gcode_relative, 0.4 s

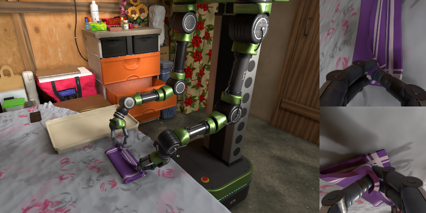R 558 -116 509, 10 52 -85, -96 28 5, 0, tips 0 -3 145, 12 5 147, -12 7 147. L 556 111 508, 57 -53 -63, -74 0 -67, 0, tips 0 5 144, 12 -2 147, -12 -3 147. Base. Camera 911 847 1192, -48 -77 -41, -85 53 0

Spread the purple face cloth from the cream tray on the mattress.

T1 G91 G1 X17.8 Y0.7 Z2.8 A0.1 B-0.1 C0.5 S0.0
T2 G91 G1 X17.5 Y0.4 Z3.3
